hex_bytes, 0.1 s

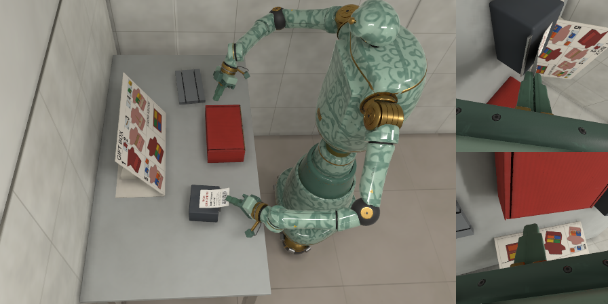R 25 1344 1190, -35 84 -42, 45 -25 -86, 0. L 83 1395 739, -76 37 53, -43 -90 2, 0. Base. Camera 2352, 5 83 56, 100 -5 0

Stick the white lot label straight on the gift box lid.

800800800800800800FFF7A88A6787800800800FFF800800800
